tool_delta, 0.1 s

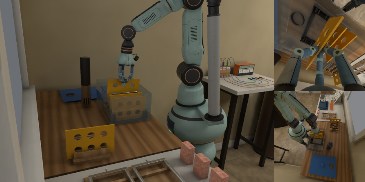R -54 365 1205, -6 100 -3, 36 -1 -93, 0, tips 0 -10 145, 6 4 144, -4 4 145. Base. Camera 553, 1 33 94, 100 -4 0

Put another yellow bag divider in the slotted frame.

R501500509500500500538t500529479i468480469m532479466 B500500500
